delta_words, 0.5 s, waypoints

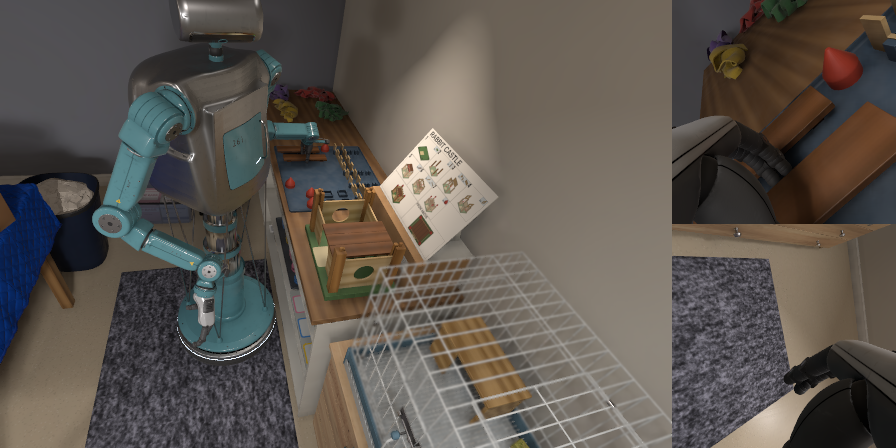R -299 1042 641, -56 83 4, 46 35 -81, 96, tips 15 -12 123, 21 106 124, 4 106 125. L -13 951 1602, 0 100 0, 25 0 -97, 58, tips 15 -10 125, 21 -84 125, 4 -83 125. Base. Camera 1774, 10 65 75, 99 -15 0

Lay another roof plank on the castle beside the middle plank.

Rt500500500m500500500 L right 0 close 26t503466493i499523497m500513497 B500500500
